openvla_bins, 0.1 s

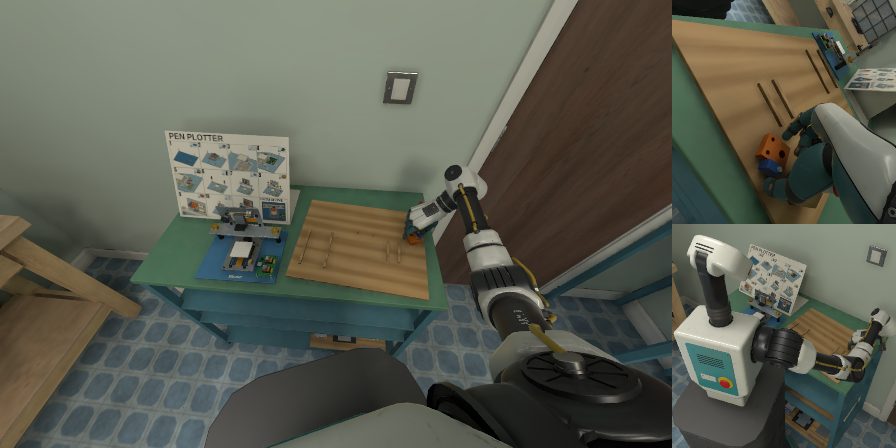R 267 35 784, -6 53 85, -95 22 -20, 36, tips 15 12 125, 15 82 125, 7 43 74, -10 40 66, -22 39 59. Base. Head -15 48. Camera 655, 0 -65 -76

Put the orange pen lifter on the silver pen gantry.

128 129 128 128 128 128 96 128 128 128 128 128 128 128 128 128 128 128 128 128 128 128 128 128 128 128 128
